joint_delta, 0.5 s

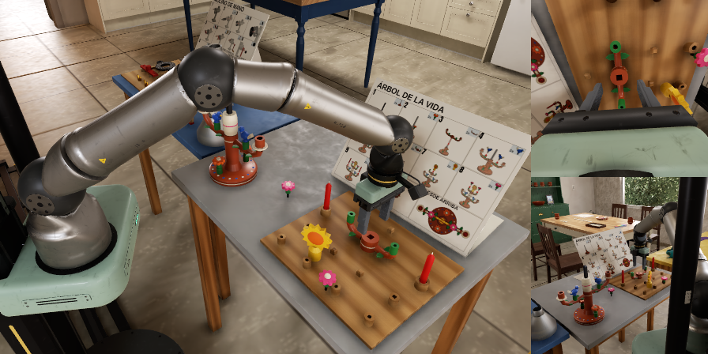R joints 8 51 11 68 -9 62 -117, 689 -25 892, 0 0 -100, -87 -50 0, 62. Torso joints 489. Base. Camera 372 -649 1514, 9 79 -60, 99 -12 -1

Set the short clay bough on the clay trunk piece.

R500508499505497484501500 B500500500
